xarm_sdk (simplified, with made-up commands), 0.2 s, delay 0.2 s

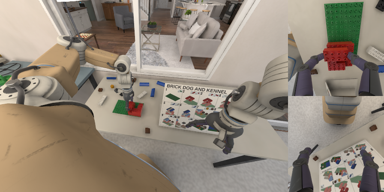R 344 -39 244, 0 0 -100, 0 100 0, 126, tips 0 -74 146, 0 74 147. L 316 396 97, 1 0 -100, 86 52 1, 57, tips 0 37 145, 0 -37 146. Base. Head 42 48. Camera 80 55 641, 49 44 -75, 67 -74 0
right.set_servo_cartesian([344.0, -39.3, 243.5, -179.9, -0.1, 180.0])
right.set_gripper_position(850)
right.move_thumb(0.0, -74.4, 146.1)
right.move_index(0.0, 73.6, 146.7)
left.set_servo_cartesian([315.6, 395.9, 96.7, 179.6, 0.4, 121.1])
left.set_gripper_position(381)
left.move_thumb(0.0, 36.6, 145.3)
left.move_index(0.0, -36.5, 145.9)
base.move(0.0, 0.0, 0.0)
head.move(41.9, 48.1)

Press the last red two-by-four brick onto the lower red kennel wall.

right.set_servo_cartesian([344.2, -39.4, 243.5, -180.0, -0.2, 180.0])
left.set_servo_cartesian([315.5, 396.8, 81.1, 179.8, -0.1, 121.1])
left.set_gripper_position(281)
left.move_thumb(0.0, 3.6, 134.7)
left.move_index(0.0, 10.5, 127.0)
head.move(41.8, 48.1)
